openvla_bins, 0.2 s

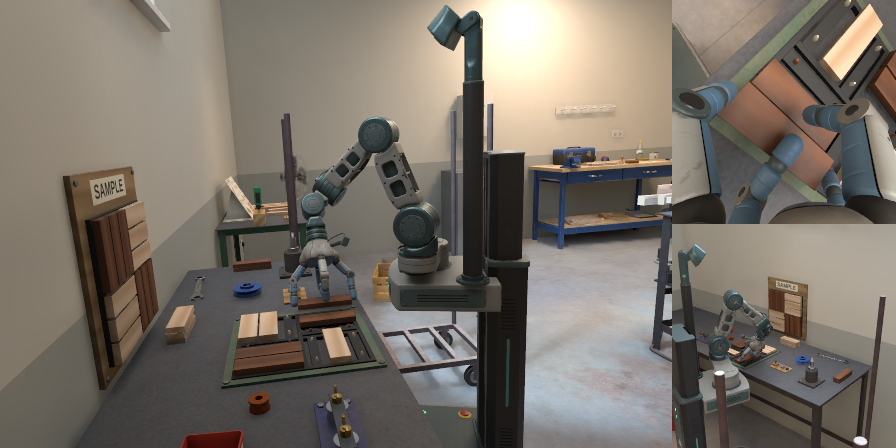R -31 199 1167, 13 94 -31, -99 9 -15, 140, tips 0 -78 157, 41 0 158, 0 81 157, 13 0 136. Base. Camera 467, -6 -98 -19

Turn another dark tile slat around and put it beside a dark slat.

128 136 129 128 128 128 198 128 128 128 128 128 128 128 128 128 128 128 128 128 128 128
